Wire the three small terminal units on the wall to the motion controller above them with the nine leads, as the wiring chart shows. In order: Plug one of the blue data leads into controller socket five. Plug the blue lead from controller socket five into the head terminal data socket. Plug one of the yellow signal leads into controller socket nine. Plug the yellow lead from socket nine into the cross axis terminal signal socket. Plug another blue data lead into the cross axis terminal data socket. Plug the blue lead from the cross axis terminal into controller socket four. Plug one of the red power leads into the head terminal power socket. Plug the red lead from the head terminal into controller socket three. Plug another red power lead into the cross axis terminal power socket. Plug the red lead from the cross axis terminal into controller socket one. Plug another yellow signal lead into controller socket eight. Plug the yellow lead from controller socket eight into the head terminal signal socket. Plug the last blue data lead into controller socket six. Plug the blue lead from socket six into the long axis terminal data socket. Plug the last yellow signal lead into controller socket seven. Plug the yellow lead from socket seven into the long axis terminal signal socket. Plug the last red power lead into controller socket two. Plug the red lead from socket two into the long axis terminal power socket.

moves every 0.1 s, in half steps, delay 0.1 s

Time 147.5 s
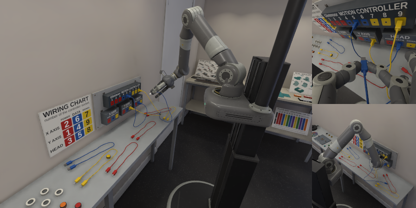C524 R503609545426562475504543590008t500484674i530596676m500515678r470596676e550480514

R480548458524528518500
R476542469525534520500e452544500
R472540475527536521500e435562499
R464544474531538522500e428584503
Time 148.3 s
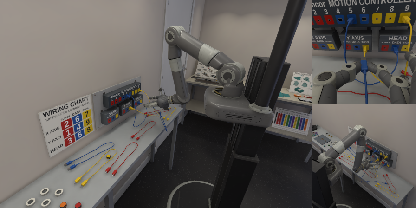C524 R490629532414536535540508591008t500484674i530595676m500515678r470595676e526508513

R429530513515514507500e476548488
R429522520e496524505
R433522515e501516509
R442522499e499516504
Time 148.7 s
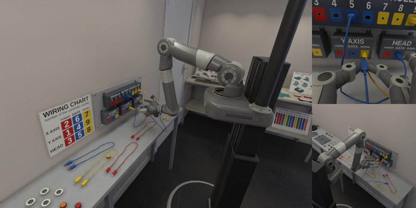C524 R475636534417525550551499586008t500484674i530595676m500515678r470595676e518522509

R454522488500502500500
R467520485
R476514488
R488508492
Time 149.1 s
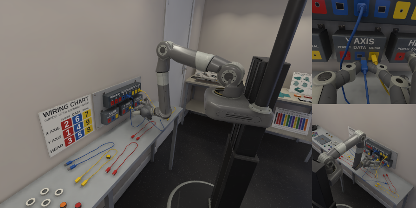C524 R464641533418525551552499585008t500484674i530595676m500515678r470595676e517526509

hold
hold
hold
hold
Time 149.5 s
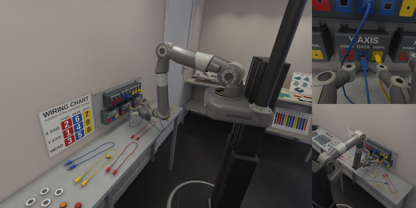C524 R463642532418525551552499585008t500484674i530595676m500515678r470595676e516527508

hold
hold
hold
hold
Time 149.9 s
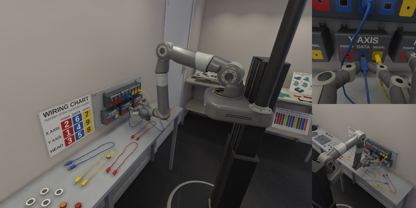C524 R463642532418525551552499585008t500484674i530595676m500515678r470595676e516527508

hold
R497500501499500496500
R496498501500502492500
R494498500500504492500
R492498500500504492500
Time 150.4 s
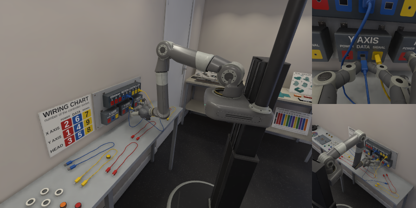C524 R463642532419528551553497585008t500484674i530595676m500515678r470595676e517525509

R493498502500504492500
R495500503500504492500
R496500501500502492500
R493498502500502494500
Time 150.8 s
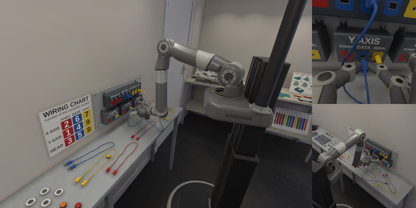C524 R462642532422532554555494583008t500484674i530595676m500515678r470595676e518522508

R492498504499502496500
R491500503
R490500505501502498500
R490500505
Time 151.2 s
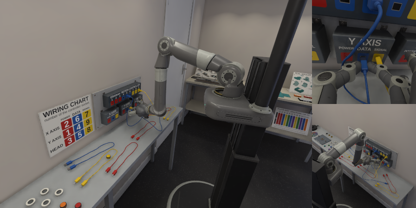C524 R460642533424535555556491583008t500484674i530595676m500515678r470595676e518520509

R490500505
R487500507
R482500509
R479500512e505506512
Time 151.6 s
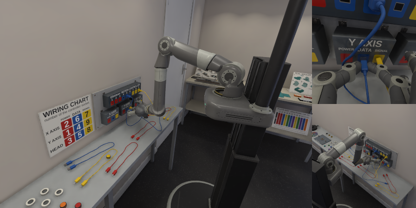C524 R459642533425536556556491582008t500484674i530595676m500515678r470595676e519520509

R475500513e507506517
R472500516e508504515
R469500518e507506513
R472500516e507504513
